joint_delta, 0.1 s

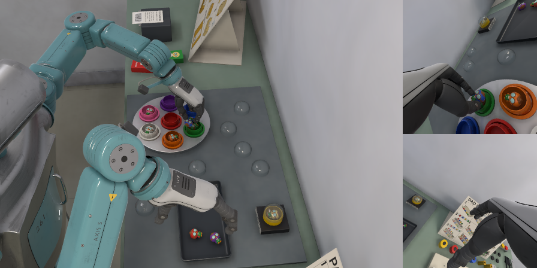R joints 127 27 -56 83 73 -115 48, 541 -171 1231, 0 0 -100, 100 0 0, 96, tips 15 -12 123, 21 106 124, 4 106 125. L joints 89 86 -69 123 78 -62 22, 486 355 926, 1 3 -100, -95 30 0, 6, tips 15 -31 124, 15 -61 125, 7 -44 70. Torso joints 197. Base. Camera 581 -563 1896, -5 66 -75, 100 6 0

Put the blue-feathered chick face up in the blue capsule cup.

L488541503495465506423497t500499499i500502499m500500501 B500500500
